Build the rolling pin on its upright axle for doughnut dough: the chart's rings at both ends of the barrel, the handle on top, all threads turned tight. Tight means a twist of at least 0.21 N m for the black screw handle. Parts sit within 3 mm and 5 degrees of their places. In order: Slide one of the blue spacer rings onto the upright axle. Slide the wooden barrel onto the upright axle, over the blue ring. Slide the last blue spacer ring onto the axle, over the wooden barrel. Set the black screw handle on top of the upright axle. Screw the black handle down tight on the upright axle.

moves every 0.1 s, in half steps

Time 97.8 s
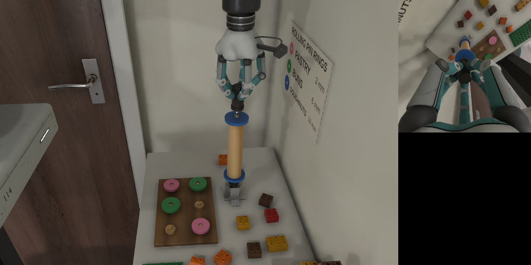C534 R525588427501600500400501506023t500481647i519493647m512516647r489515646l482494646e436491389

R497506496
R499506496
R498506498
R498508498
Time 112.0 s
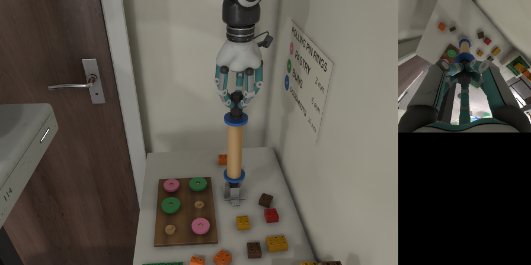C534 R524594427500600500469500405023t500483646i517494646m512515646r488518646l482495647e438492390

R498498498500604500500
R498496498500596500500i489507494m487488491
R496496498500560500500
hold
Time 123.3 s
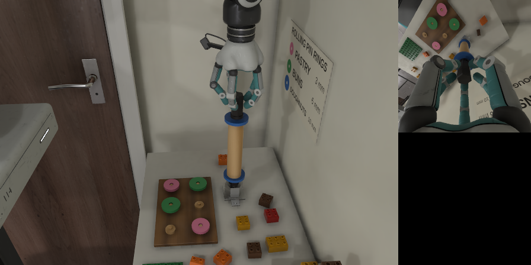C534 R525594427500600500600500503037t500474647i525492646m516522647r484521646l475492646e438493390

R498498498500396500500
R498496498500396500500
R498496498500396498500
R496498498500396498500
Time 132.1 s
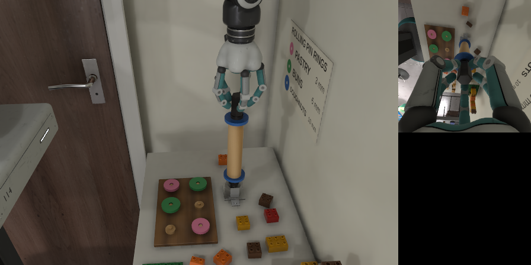C534 R525595427500600500571500430038t500473647i526492647m516521647r484522647l474492647e438493390

R498498498502398500500
R498496498500398498500
R498498498500396498500
R498498498500396500500
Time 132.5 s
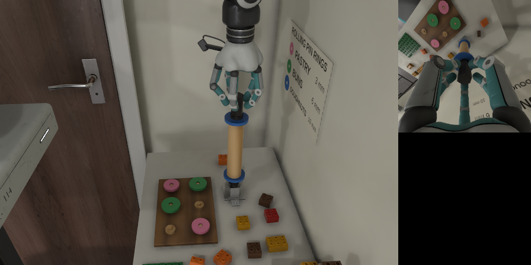C534 R525595427500600500599500511037t500473647i525492647m515521647r484521647l475492646e438493390

R498498498500398500500
R498498498500398500500
R496498498500398500500
R496498498500396500500
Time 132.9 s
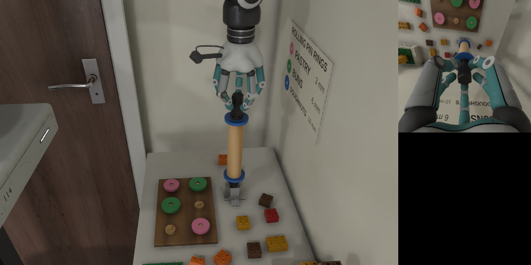C534 R524595427499600500563500577037t500473647i525492647m515521647r484521647l475492646e438493390

R498496498500396498500
R498496498500398498500
R496498498500398500500
R496498500500398500500
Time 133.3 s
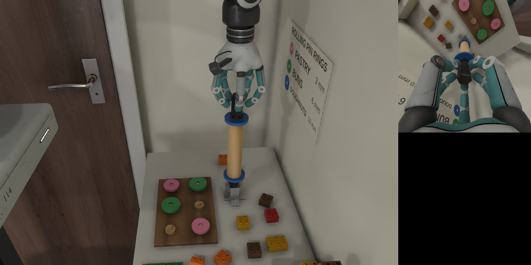C534 R524595427500600500490500600037t500473647i525492647m515521647r484521647l475492646e438493390

R498498500500398500500
R498498498500404500500
R499498496500440500500
hold
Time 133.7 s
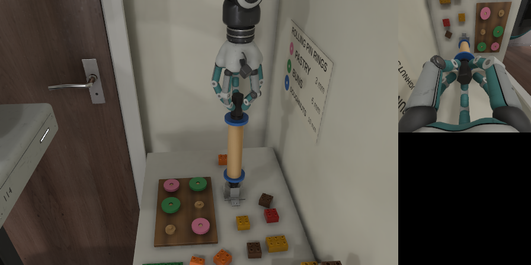C534 R524595427499600500440500580037t500473647i525492647m515521647r484521647l475492646e438493390

hold
R498498500502500500500
hold
hold
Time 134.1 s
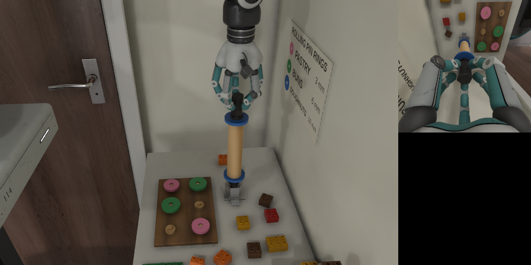C534 R524595427499600501439499579037t500473647i525492647m515521647r484521647l475492646e438493390

R498498498500502498500t500502500i499501500m499499500r502498500l501500500
R496498498500504498500t500505500i495502500m497496500r504495500l505501500
R496498498500504500500t500505500
R498498498500512500500t500506500i495501500m497496500r504495500l505502500
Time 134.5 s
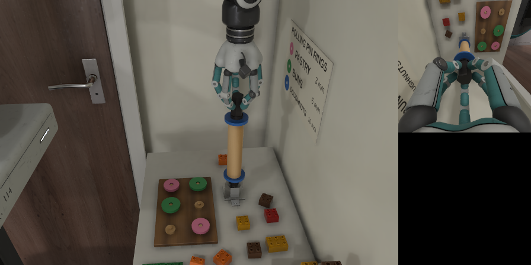C534 R524595427500600500441499581028t500478647i521493647m513518647r487517647l478493647e438493390

R498498498500548500500t500506500i495501500m497496500r504495500l505502500
R498498498500584500500t500501500i495501500m497496500r504495500l505502500
R496498498500602502500i499501500m498498500r500499499l501500500
R496500498500606502500t500506497i494503497m496495497r503492496l506501497
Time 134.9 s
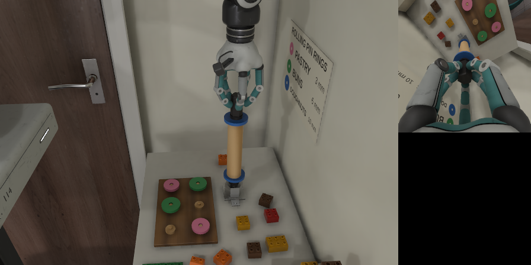C534 R524595427499600500501500600025t500478648i519493648m512516648r490517648l480494648e438493390

R498500498500606500500t500511494i489505493m493491493r506488492l512503493
R498498498500604500500t500514493i485506491m490488491r509484490l516505491
R498498498500604500500
R498496498500606500500t500512494
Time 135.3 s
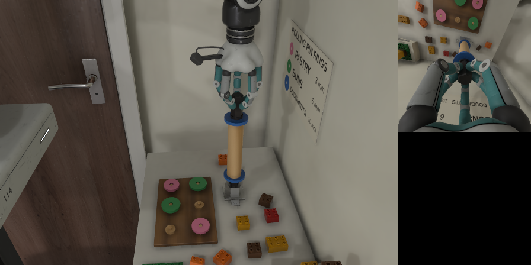C534 R524595427500600500572500569022t500481647i518494646m511515646r490516647l481494647e438493390

R498496498500606500500l516504491
R498496498500600500500
R498496498500576500500
R496496498502550500500
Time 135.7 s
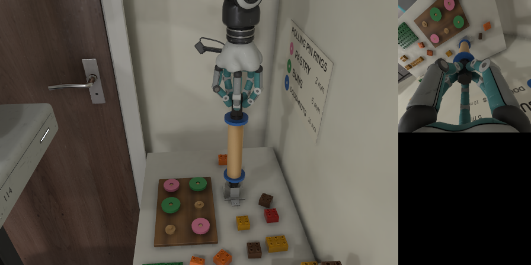C534 R524595427500600500599500512022t500481647i518494646m511515646r490516647l481494646e438493390

R496496498502536500500
R498496498500534500500
R498496498500534500500
R498496498500534500500
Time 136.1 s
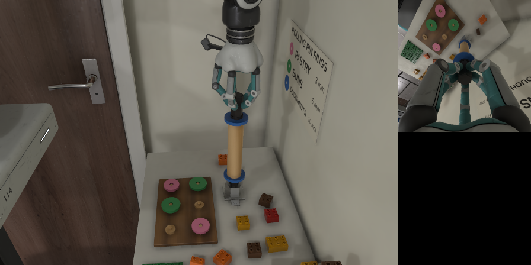C534 R524595427500600500599500485022t500481647i518494646m511515646r490516647l481494646e438493390

R498496498500534500500
R498496498500534500500
R496496498500534500500
R496496498500534500500
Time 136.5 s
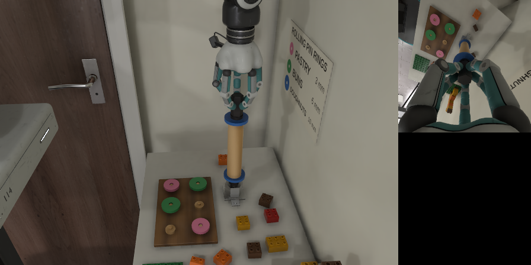C534 R524595427500600500592500460022t500481647i518494646m511515646r490516647l481494646e438493390

R498496500502534500500
R498496500502534500500
R498496498500542500500m490490492r507484491l516503491
R498496498500550500500
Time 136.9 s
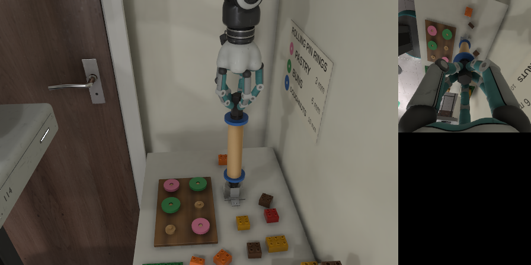C534 R524595427500600500579500438022t500481647i518494646m511515646r490516647l481494646e438493390

R498496498500544500500
R498496498500530500500
R496496498500522500500
R496496498500520500500
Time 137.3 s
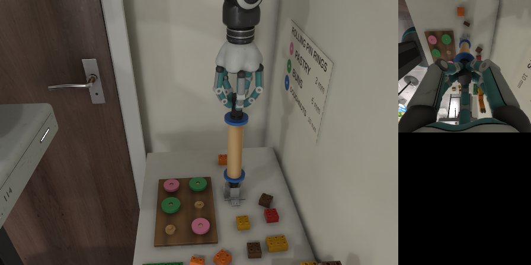C534 R524595427500600500558500419022t500481647i518494646m511515646r490516647l481494646e438493390

R498496498500518500500
R498496498500520500500
R498496498500534500500
R498496498500548500500
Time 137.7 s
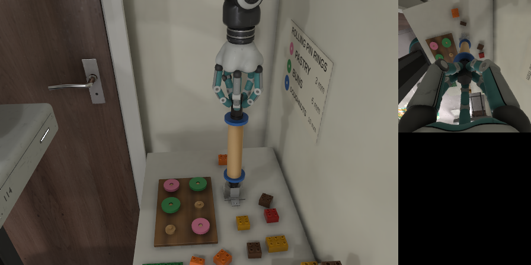C534 R524595427499600500539500408022t500481647i518493646m511515646r490516647l481494646e438493390

R498496498502556500500
R498496498502558498500
R496496498500546498500
R496496500500530500500i487507492m489491493r505483491
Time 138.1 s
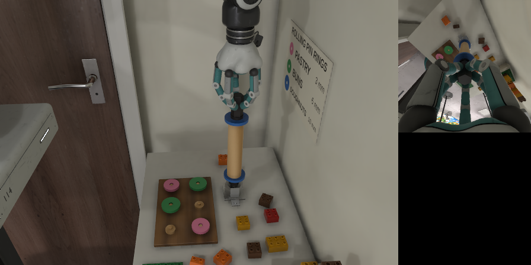C534 R524595427500600500503500400022t500481647i518492646m513514646r491517647l481495646e438493390

R498496500500522500500
R498496498500520500500
R498496498500520500500t500511495i488509493m488492493r504481491l517501491
R498496498500522500500
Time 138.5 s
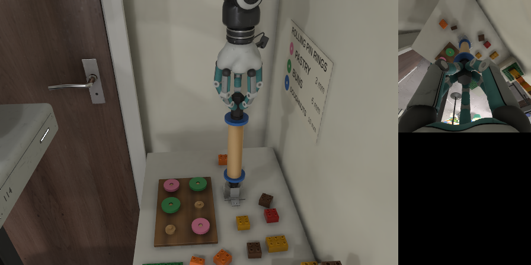C534 R524595427500600500489500401022t500481647i517492646m513514646r492517647l481495646e438493390

R498496498500522500500
R498498498500520500500
R498498498500520500500i489510492m486493493r502480490l517500491
R498498500500522500500
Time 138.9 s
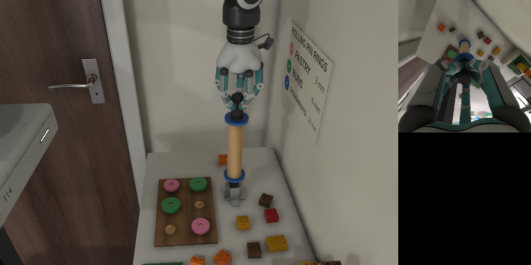C534 R524595427500600500474500403022t500481647i517492646m513514646r492517647l482495646e438493390

R498498500500522500500
R496496498502522500500i490511493r501479490
R496496498502522500500
R498498498500522500500
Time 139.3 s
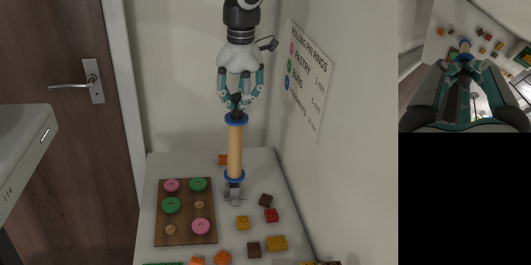C534 R524595427499600500460500408022t500481647i517492646m513514646r492518647l482494646e438493390

R498498500500522498500i491513493m485494493l517501491
R498496500500522498500
R496498498500522500500
R498498498500522500500i491514493m483495492l516500491
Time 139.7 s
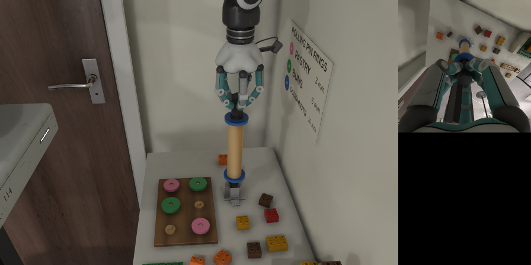C534 R524595427500600500449500414022t500482647i517492646m514513646r493518647l482494646e438493390

R498498498500516500500
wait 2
Rt500506497i494508496m489497495r504489494l510499495
R496496498t500501499i499502499m498499499r500497499l502500499
Rt500499500i501500500m500501500r499500500l499500500
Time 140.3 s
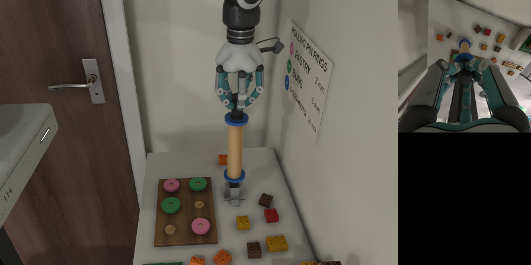C534 R524595427500600500444500417024t500481647i517491646m515514646r494520647l482495646e438493390

Rm500501500r498500500
R498496498t500499500i501501500r498500500l499500500
Rt500499500i501501500m499501500r498500500l499499500
Rt500496500i504500500m501504500r497502500l496498500
Rt500492500i509499500m502509500r492505499l493497500
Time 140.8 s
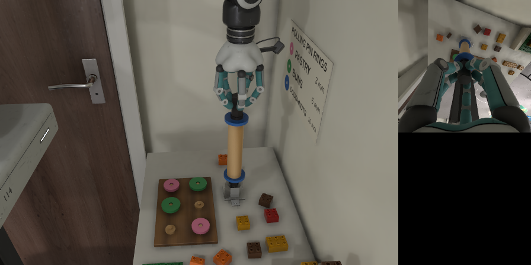C534 R524595427500600500443500418028t500479647i519491646m516515647r491521647l480494646e438493390

Rt500490499i512498500m504513499r490506499l489496500
Rt500489499i513498500m505512500r490507499l488496500
Rt500489500i512497500m506510500r491508500l487496501
Rt500488501i512497501m506509501r492508501l488496501
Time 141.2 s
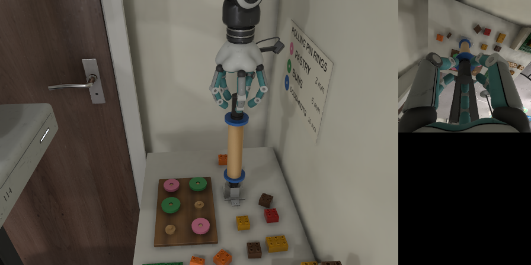C534 R524595427500600500443500418053t500466646i532489646m521528646r481528646l467490646e438493390

Rt500488500i512497500m507509500r492509500l488496500
Rt500489500i511497500m506509500r493509500l489496500
Ri507498500m504506500l493498500
Rl497499500
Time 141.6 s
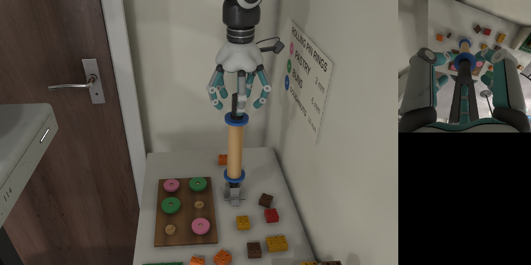C534 R524595427500600500443500418078t500453647i545485646m527538646r473538647l455485646e438493390

Rr499501500
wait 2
R496496498
R496486498
R498466498
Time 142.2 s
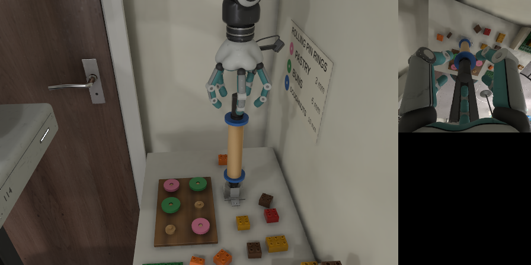C534 R524593427500600500443500418080t500452647i546485647m528539646r472539646l454485646e438492390

R498444498
R498426498
R496420498
R498434498
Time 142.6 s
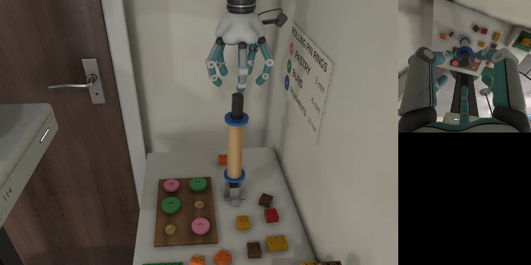C534 R524580427500600500443500418080t500452647i546485647m528539646r472539646l454485646e434490388

R498456498
R498478498
hold
hold
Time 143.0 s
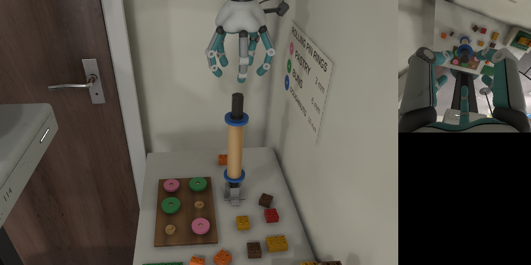C534 R524574427500600500443500418080t500452647i546485647m528539646r472539646l454485646e433489388

hold
hold
hold
hold
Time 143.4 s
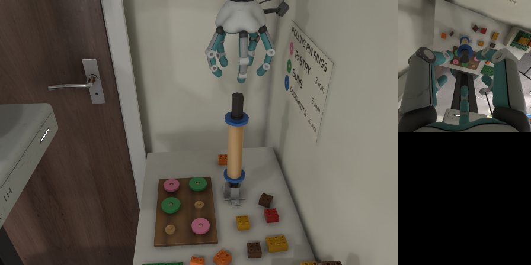C534 R524574427500600500443500418080t500452647i546485647m528539646r472539646l454485646e433489388

hold
hold
hold
hold
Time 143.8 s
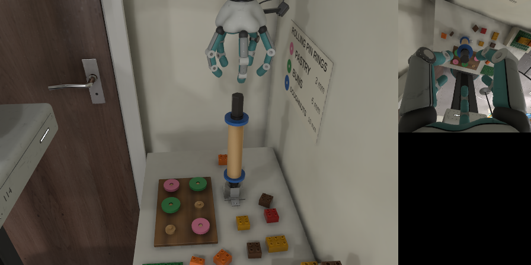C534 R524574427500600500443500418080t500452647i546485647m528539646r472539646l454485646e433489388

done
